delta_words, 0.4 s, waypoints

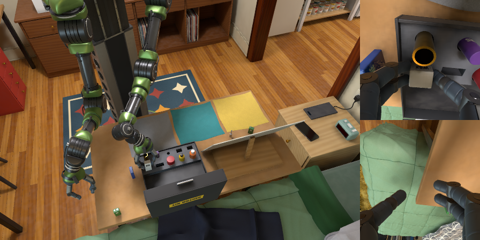R -462 1112 506, 17 95 -26, 83 0 56, 41, tips 0 -30 146, 12 29 147, -12 29 147. L -202 1146 665, 6 96 -26, 96 2 28, 27, tips 0 23 146, 12 -21 146, -12 -21 146. Base. Camera 1198, -3 77 63, 100 4 0

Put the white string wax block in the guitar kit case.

R right 0 open 1t500500500i500500500m500500500 L right 2 up 2 near 5 close 15t500495498i500504499m500503499 B500500500
